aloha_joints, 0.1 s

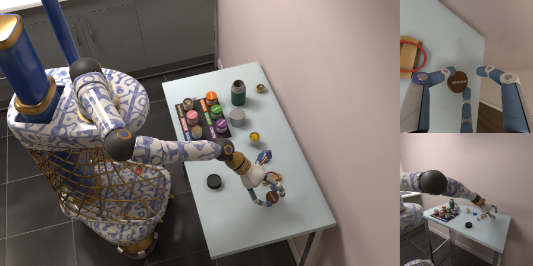R joints 61 86 67 89 44 -40 -45, 714 -240 800, 71 -22 -67, 6 -93 37, 47, tips 0 -32 146, 27 15 145, -28 17 147. Torso joints 525. Camera 634 -973 2139, -12 58 -80, 99 13 -6
[1.073, 1.502, 1.164, 1.547, 0.764, -0.697, -0.780, 0.33, 0.000, -0.032, 0.146, 0.027, 0.015, 0.145, -0.028, 0.017, 0.147, 0.525]

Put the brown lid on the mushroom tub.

[1.178, 1.392, 1.179, 1.768, 0.808, -0.630, -0.847, 0.31, 0.000, -0.031, 0.146, 0.027, 0.016, 0.146, -0.026, 0.014, 0.146, 0.520]
